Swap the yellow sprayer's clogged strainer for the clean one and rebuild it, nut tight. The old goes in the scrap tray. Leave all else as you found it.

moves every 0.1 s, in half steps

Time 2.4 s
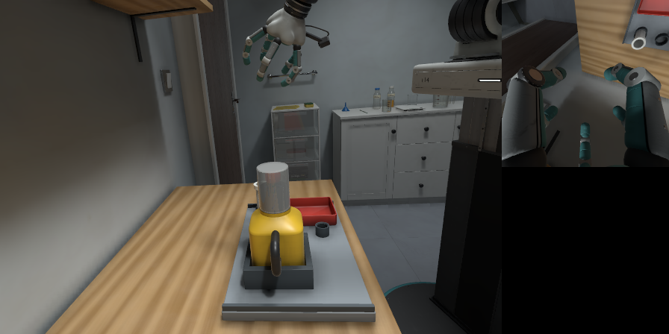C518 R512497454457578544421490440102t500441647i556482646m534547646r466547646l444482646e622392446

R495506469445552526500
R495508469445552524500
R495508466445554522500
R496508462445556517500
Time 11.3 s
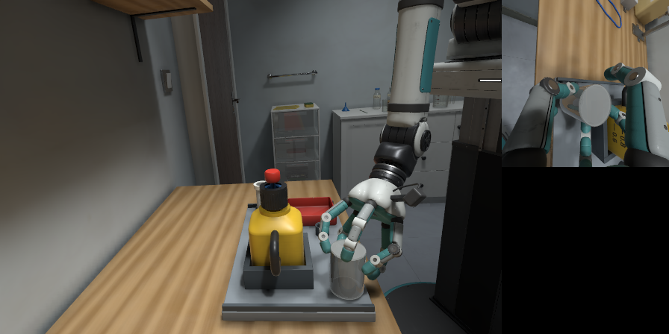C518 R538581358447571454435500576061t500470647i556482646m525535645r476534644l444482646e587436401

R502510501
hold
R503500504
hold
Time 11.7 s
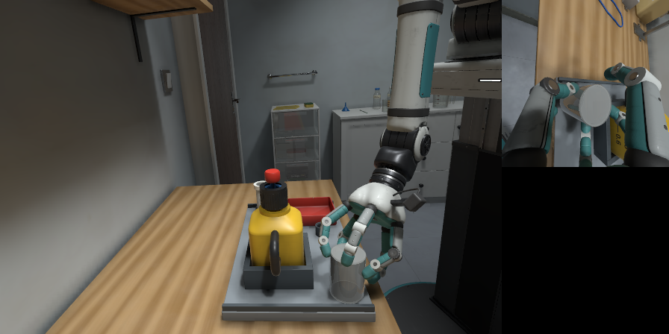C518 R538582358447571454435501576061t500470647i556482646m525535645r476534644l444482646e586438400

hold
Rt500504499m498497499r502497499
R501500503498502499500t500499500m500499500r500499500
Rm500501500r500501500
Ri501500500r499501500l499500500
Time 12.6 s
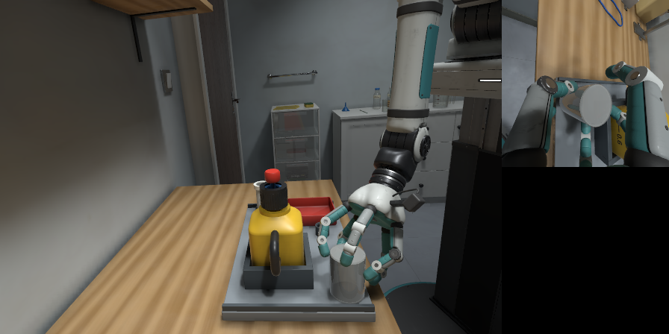C518 R538582358447571454435501576070t500465647i560480646m528539645r474537644l440480646e586438400

Rt500483500i510497500m508509501r492510502l490497500
R503496504t500482500i509497500m507508501r492510502l491497500
R513484511i505498500r495506501l495498500
R523470521i501500500m501502500r498502500l499500500
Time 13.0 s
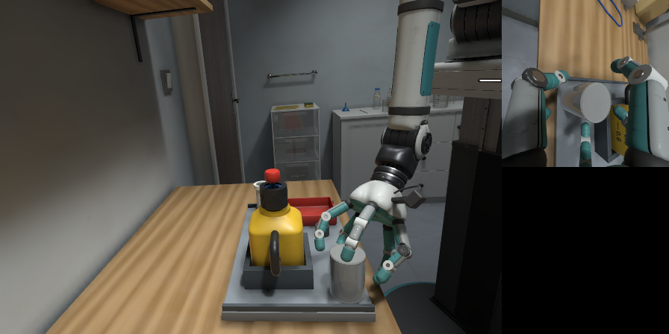C518 R539580359447571454436501576099t500445647i569478647m535548646r466548647l431478647e587437401

R530460526i498501500m499500500r500499500l502501500
R530458529501502498500m499498500r501498500
R530454529498508490500i497501500m498498500l503501500
R528448529496516480500i497501500m499498500l503501500
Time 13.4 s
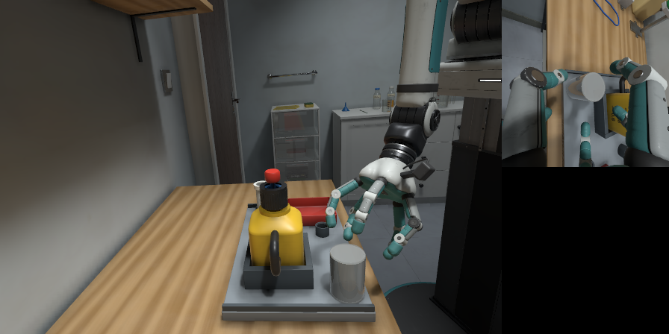C518 R546571365448573455439505579097t500444647i566479647m534546646r466546646l434479647e591427404

R521444530496524476500i497501500l503501500
R513444531497528474500i497501500l503501500
R504446529497528474500i497501500l503501500
R495446524497530474500i497501500l503501500
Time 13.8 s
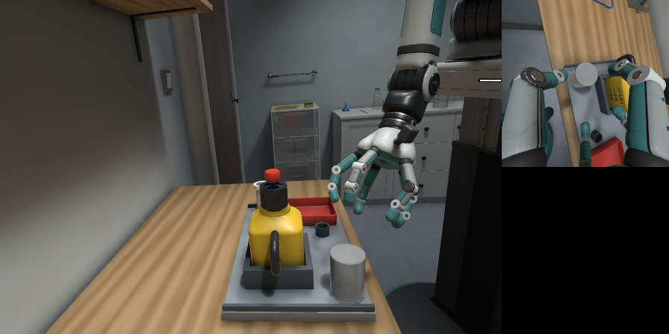C518 R548560371455581463458517589097t500444647i563480647m533546646r467546647l437480647e599414413

R488450521497530474500i497501500l503501500
R482454518498530477500i497501500l503501500
R476458517500532478500i497501500l503501500
R473458513498532477500i497501500l503501500
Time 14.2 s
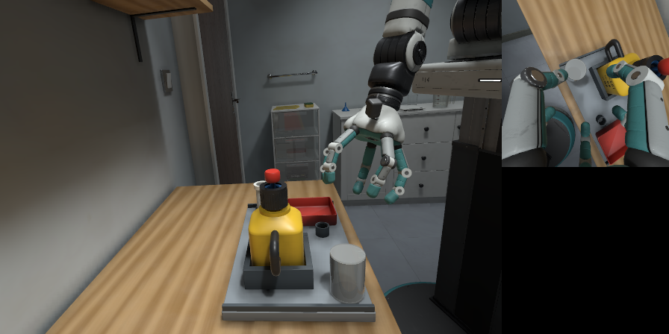C518 R544552374461587471480523595097t500444647i560481646m533546646r467546647l440481646e605406420

R470462512498532477500i497501500l503501500
R466464514499532479500i497501500l503501500
R464466514501532480500i497501500l503501500
R463468511501532480500i497501500l503501500
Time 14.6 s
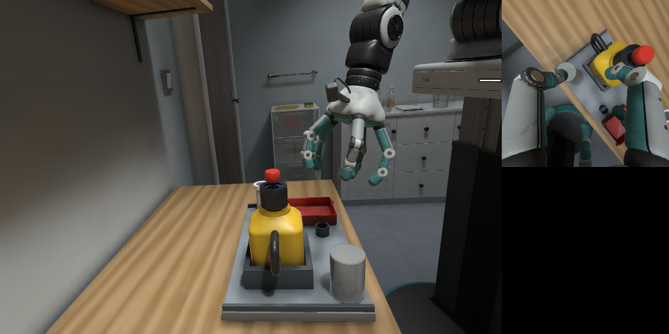C518 R537544377471594480510524597097t500444647i556482646m533546646r467546647l443482646e606404424

R460472509501534480500i497501500l503501500
R461472507503534481500i497501500l503501500
R459474506504534482500
R456474507503534481500
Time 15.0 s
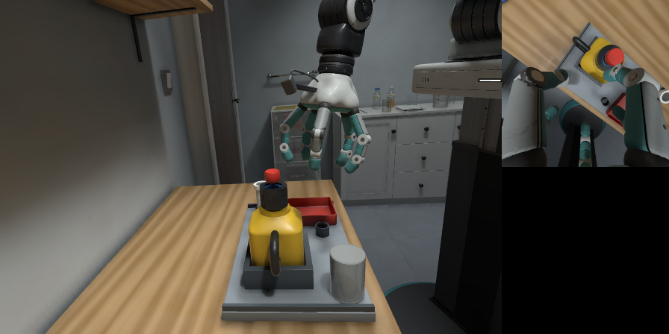C518 R528539378480597488537519591097t500444647i554483646m533546646r467546647l446483646e603406424

R453476505503534481500
R451478505504534484500
R449480504505534485500
R447482503505534485500
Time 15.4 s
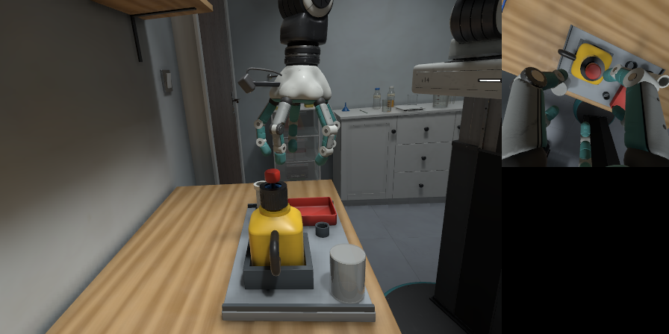C518 R519535378490599494558511581097t500444647i553483646m533546646r467546647l447483646e596411423

R445486502505532485500
R447494503504528487500
R463506502504520491500
R480514504503512495500
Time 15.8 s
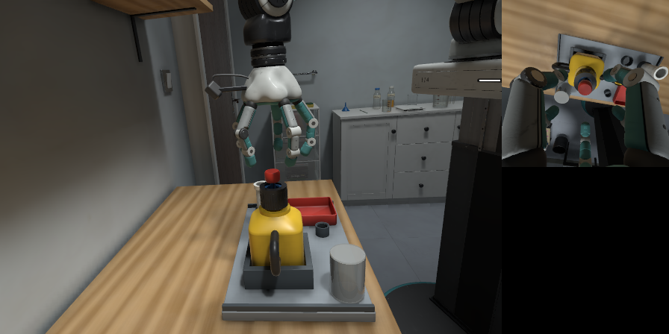C518 R508535378499600500575501566097t500444647i553483646m533546646r467546647l447483646e587420421

R494512504501506498500
R498504504
hold
R502498501500500500500
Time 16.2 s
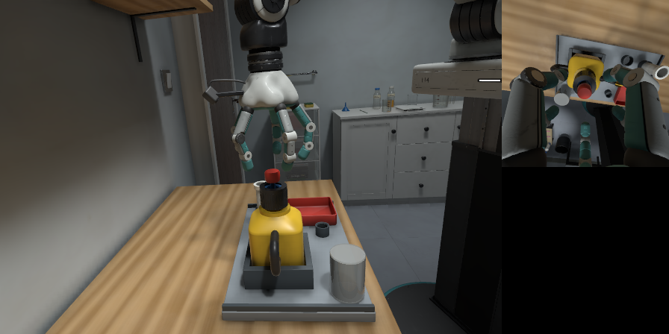C518 R507536379500600500576500565097t500444647i553483646m533546646r467546647l447483646e585422420

hold
hold
hold
R499518502t500504499i497501500m498497500r502497500l503501500
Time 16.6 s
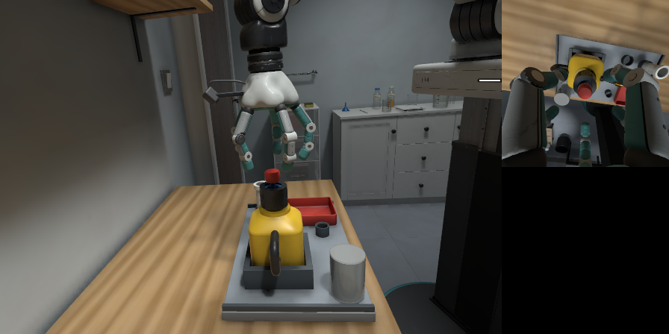C518 R507536378500600500576500565097t500444647i553483646m533546646r467546647l447483646e585422420

R500540500t500507499i493502500m496494500r504494500l507502500
R500554500t500510500i490503500m494492500r506492500l510503500
R500554500t500510500i489503500m493491500r507491500l511503500
R501548503t500505500i495501500m497496500r503496500l505501500
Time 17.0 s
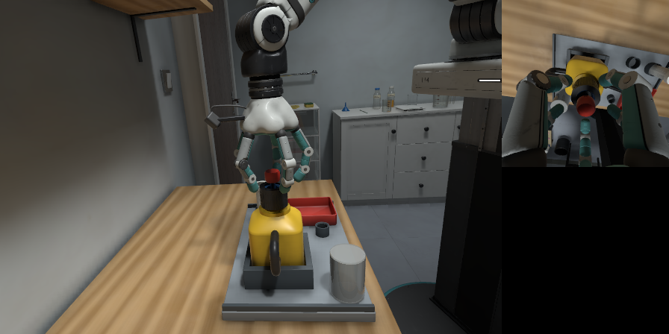C518 R507547378500600500576500565078t500454647i544486647m528538647r472538647l456486647e582427418

R503538504t500504500i496501500m497496500r503496500l504502500
R503524504t500503499i496501499m498497499r502497499l504501499
R504510502t500507499i490504498m494492498r506492498l510503498
Rt500500501i499501500m499499500r501499500l501500500
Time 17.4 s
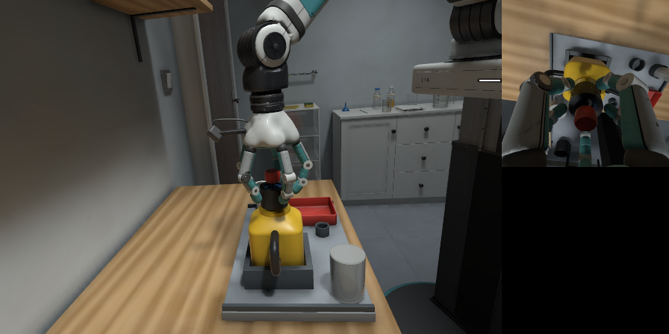C518 R507553378500600500576500565063t500461646i537488645m523532645r477532645l463488645e580430417

Rt500498501
R501498503
hold
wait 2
R501498503500498500500t500504499i497501500m498498500r502497500l503501500
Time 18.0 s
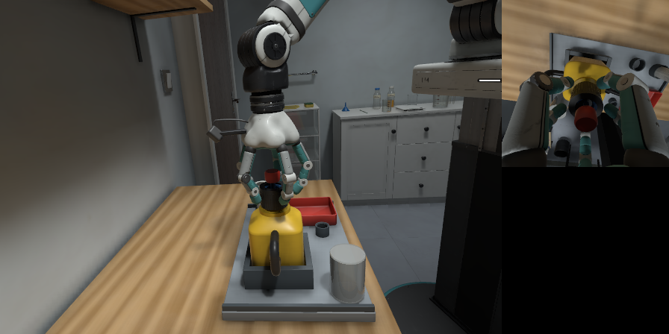C518 R507553378500600500576500565068t500458647i539487646m524534646r476534646l460487646e580430417

R501498503500496500500t500508499i494502500m496495500r504495500l506502500
R503498504500496500500t500510500i491503500m495492500r505492500l509503500
Rt500510500i490503500m494491500r506491500l510504500
Rt500506498i490503497m494492497r506492497l510503497
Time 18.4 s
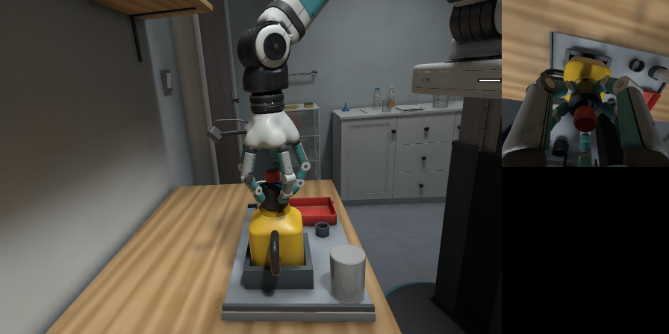C518 R507553378500600500574500567053t500466646i533490646m520528646r480528646l467489646e580430417

Rt500515493i478507490m487482490r513482490l521507490
Rt500525487i466511479m480472480r520472480l532511480
R502498501500498500500t500526486i465511477m479471478r521471478l534511478
R502496501500484500500
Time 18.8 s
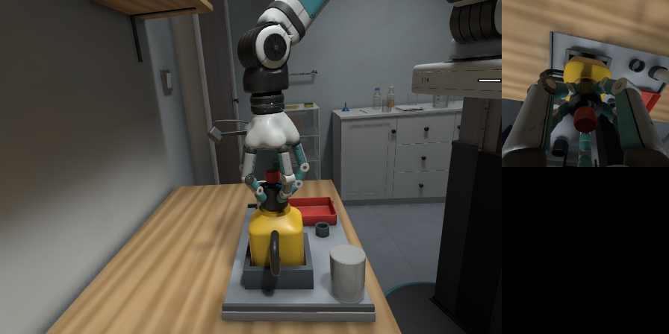C518 R507553378500600500574500567045t500469646i530491646m518525645r482524645l471491645e580430417

R501496503500468500500
R501496503499446502500
R501496503499426502500i465508479m482470479r523473479l533512479
R501496503500408500500i465506479m484469480l532514479
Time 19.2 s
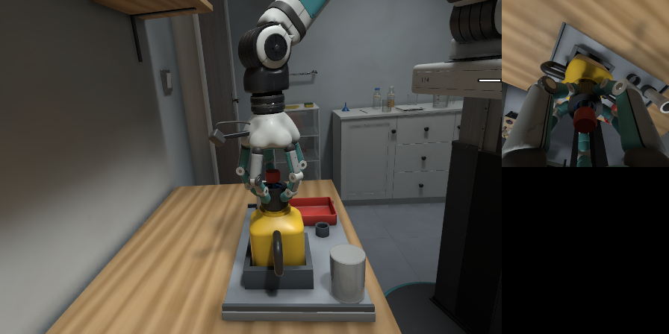C518 R507553378500600500545500589045t500470645i530493645m515526645r480523645l472488645e580430417

R501496503500396500500
R501496503500392500500
R501496503500392500500
R501496503500392500500
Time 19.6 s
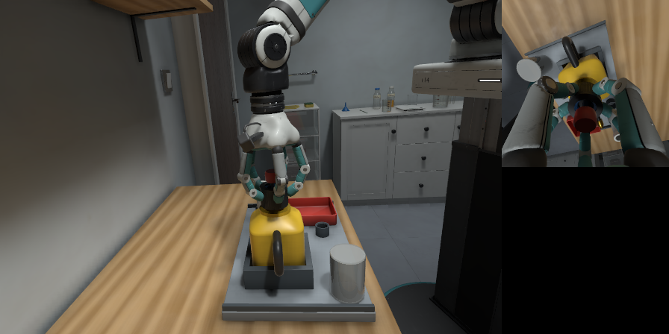C518 R507553378500600500470500595045t500469645i529491645m517525645r482524645l471490645e580430417

R501496503500392500500
R501496503499392502500
R501496503500392500500
R501496503500392500500
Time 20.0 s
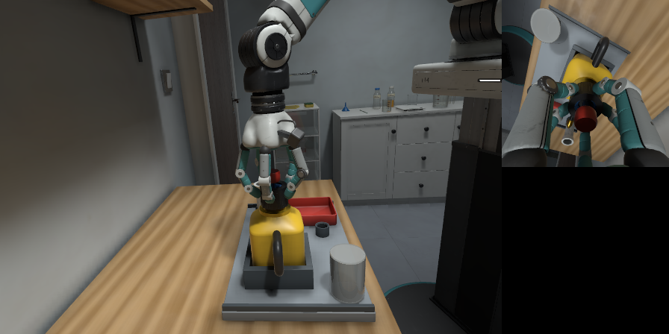C518 R507553378500600500416500554045t500469645i530491645m518525645r482524645l471490645e580430417

R501496503500392500500
R501496503500392500500
R501496503500392500500i465507478m482470479r522473479
R501496503500392500500
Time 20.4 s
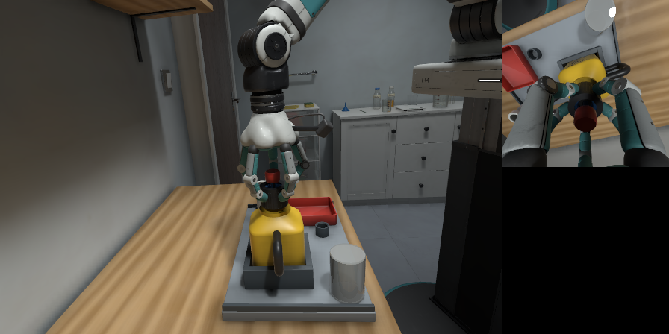C518 R507553378500600500405500469045t500469645i530491645m518525645r482524645l471491645e580430417

R501496503500392500500
R501496503500392500500
R501496503500392500500
R501496503500392500500
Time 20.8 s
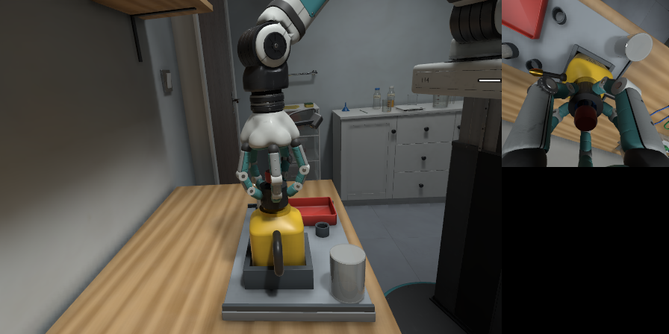C518 R507553378500600500455500410045t500469645i530490645m519524645r483525645l471491645e580430417

R503496504500394500500
R503496504500394500500i464508478l532510480
R503496504500392500500
R501496503500392500500
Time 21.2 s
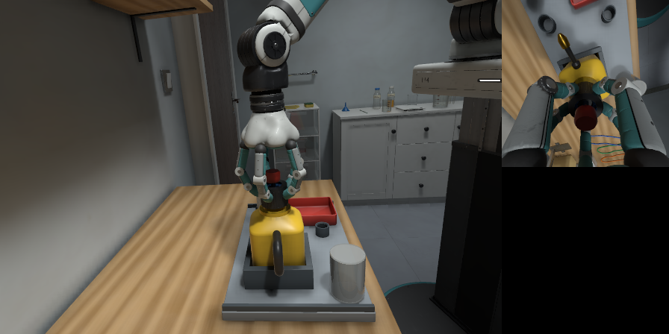C518 R507553378500600500532500405045t500469645i530490645m519524645r483525645l471491645e580430417

R501496503500392500500
R503496504500392500500
R503496504499392502500
R501496503499394502500
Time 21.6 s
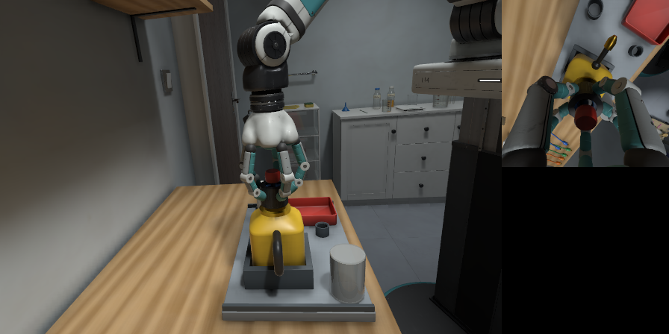C518 R507552378500600500590500456045t500469645i530490645m519524645r483525645l471491645e580430417

R501496503500404500500
R501496503500418500500
R501496503500448500500
hold
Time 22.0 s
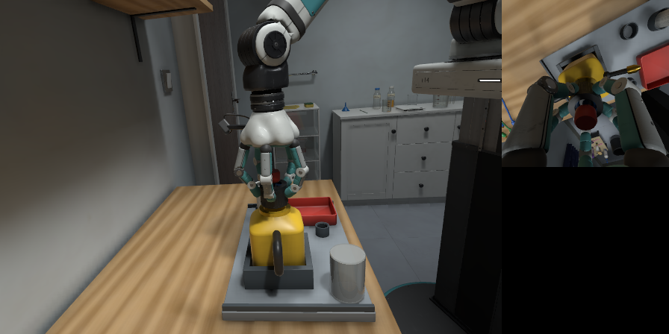C518 R507552378500600500599500512045t500469645i530490645m519524645r483525645l471491645e580430417

hold
R501496503500502500500t500522489i469507482m483474483r518476483l529508484
R501496503500504500500t500509496i486503494m492488494r508489494l513504494
Rt500499500i500500501m500500501r500500501l500500501
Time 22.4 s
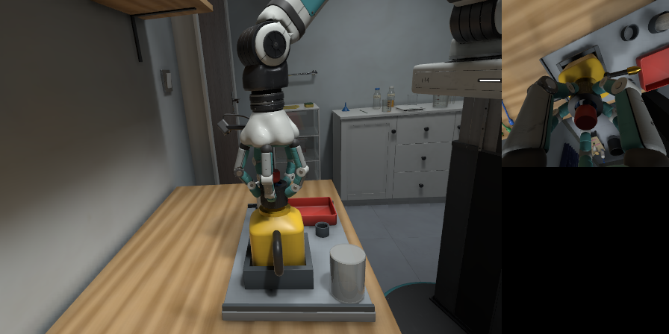C518 R507552378500600500599500513045t500469645i530490646m519525645r483525645l471491645e580430417

Ri501500500m500501500r500501500l499500500
R500496504
Rt500500499i500500499m500500499r500500499l500500499
Rt500498499i501499499m501501499r499501499l499499499
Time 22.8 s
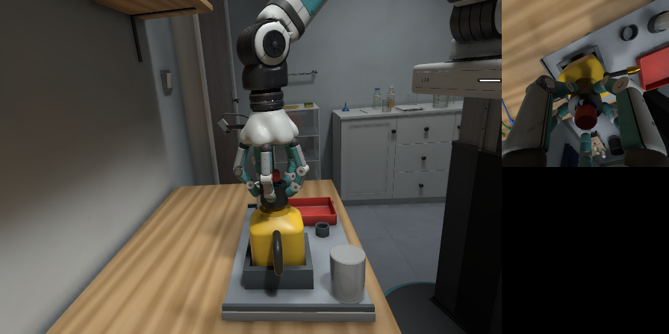C518 R507552378500600500599500512050t500467646i532490646m520527646r481527646l469491646e580430417

R503496504499506502500t500497500i502499500l498499500
R503496504499528502500m502501499r499501499
R501498503500556500500t500499500m501501500
R502498501500582500500
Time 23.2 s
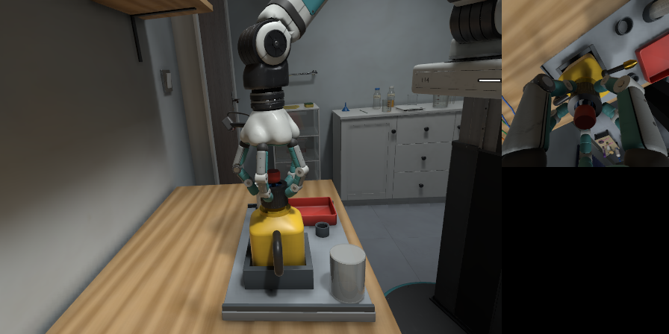C518 R507552378500600500600500491054t500465645i533489646m521528645r480529645l467490646e580430417

R502498501500598500500t500501500
R504498502500606500500r500500501
R501498503500608500500t500499501i501499500m500501501r499501501l499499500
R501498503500608500500t500498501i502499500m501502501l498499500
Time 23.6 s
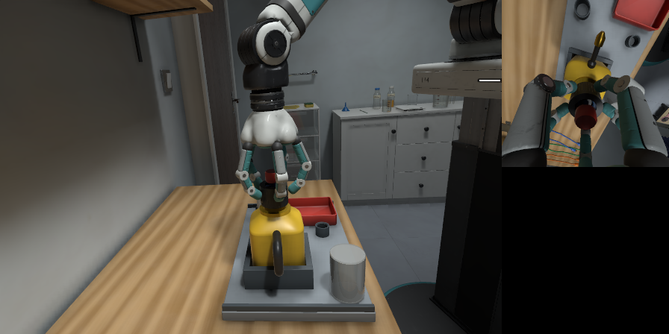C518 R507552378500600500567500425055t500465646i534489646m521529645r480529646l467490646e580430417

R501498503500608500500t500498501i502499501r499501501l498499501
R503498504500606500500t500498501r499501501l498499501
R503498504500606500500r499501501
R501496503500608500500t500499500
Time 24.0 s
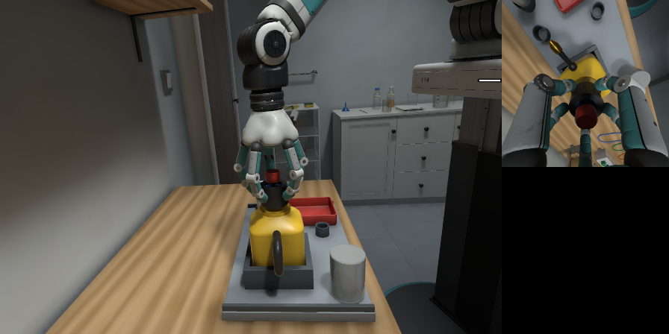C518 R507552378500600500504500400058t500463647i536488647m522530646r478530646l465489647e580430417

R502498501499608502500
R502498501499608502500
R503498504498608499500
R501496503498608499500
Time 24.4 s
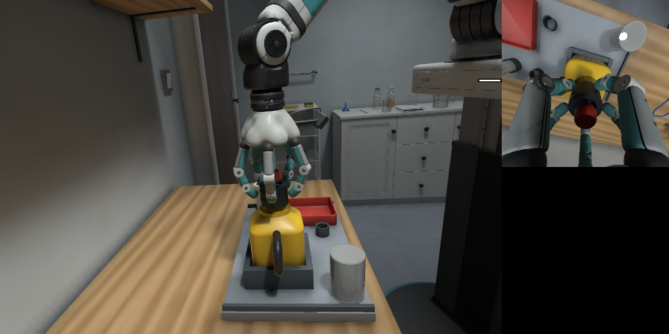C518 R507552378500600500425500434059t500462647i536488647m522530646r478530647l464488647e580430417

R501498503500606500500
R502498501500606500500
R503498504500608500500
R503498504500608500500
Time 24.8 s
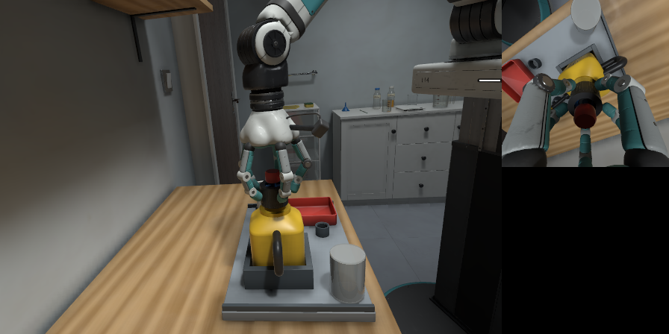C518 R507552378500600500400500497059t500462647i536488647m522530646r478530647l464488647e580430417

R501498503500608500500
R501498503500608500500
R501498503499606502500
R503498504499606502500
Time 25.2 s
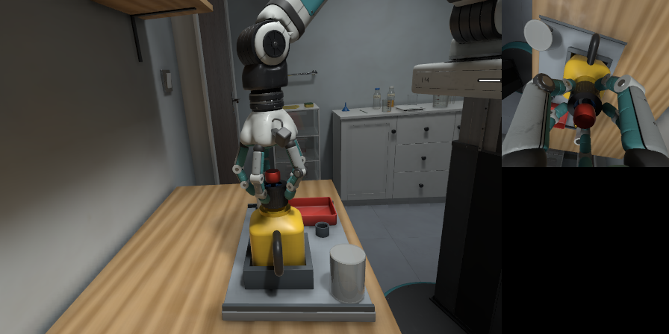C518 R507552378500600500428500569059t500462647i536488647m522530646r478530647l464488647e580430417

R504496502500608500500
R502496501500608500500
R501498503500608500500
R501498503500606500500
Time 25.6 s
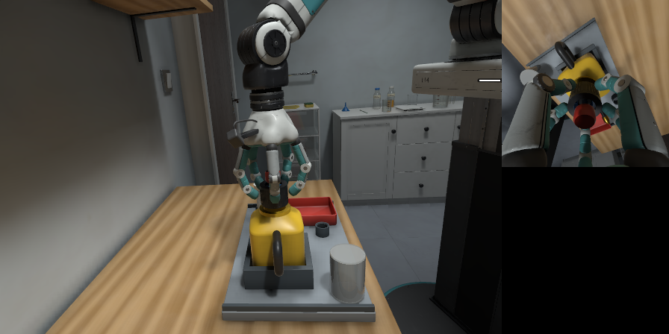C518 R507552378500600500498500600059t500462647i536488647m522530646r478530647l464488647e580430417

R501498503500594500500
R502498501499580502500
R504498502499566502500
R503496504500556500500
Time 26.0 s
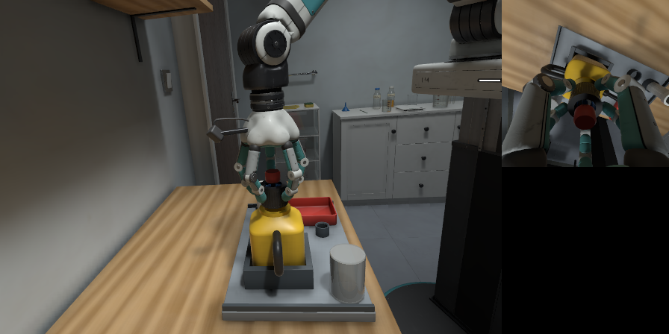C518 R507552378500600500560500580059t500462647i536488647m522530646r478530647l464488647e580430417

R501498503500538500500
hold
hold
hold
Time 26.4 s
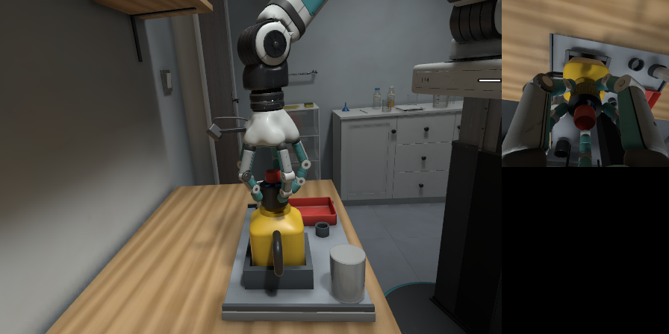C518 R507552378500600500576500565059t500462647i536488647m522530646r478530647l464488647e580430417

R503496504500496500500t500503500i497501500m499499501r502497500l503501500
Rt500505500i495502500m498497501r503495500l505502500
R501498503500496500500t500505500i495502500m497497500r503495500
Rt500505500i495502500m496496500r503495500l505502500
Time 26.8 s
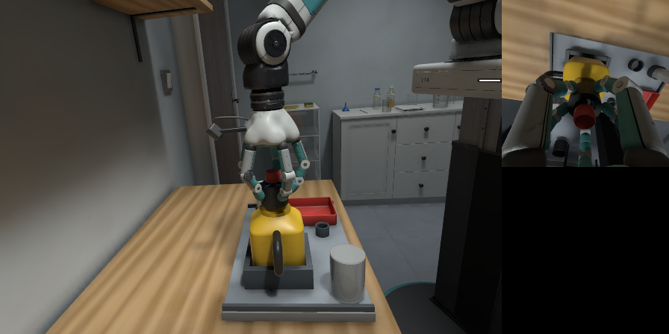C518 R507552378500600500574500567052t500467647i532490647m521528647r480527647l468489647e580430417

Rt500505500i495502500m497495500r501499500l501500500
R501500503500498500500t500501499i498501499m499499499r502497498l502501499
R501500503500486500500t500511495i485505493m491487493r511485492l517505493
R503500504500468500500t500520490i472509484m483477485r519474483l530510484
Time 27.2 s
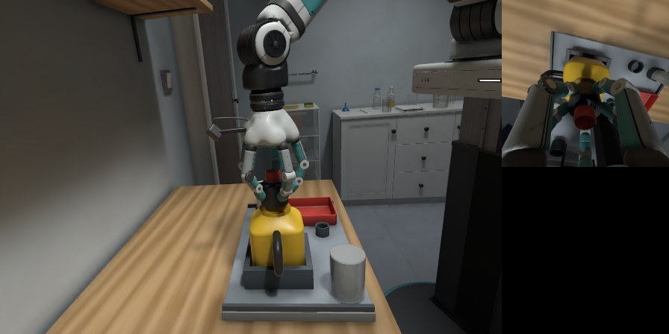C518 R507552378500600500573500568049t500468647i530491647m518526647r480527647l468490647e580430417

R501498503500446500500t500527486i465511477m479470478r524468476l537513477
R501498503500426500500t500527486i465511477r523468476l537513476
R503496504500410500500t500526485m479471478
R503496504500398500500r523467475
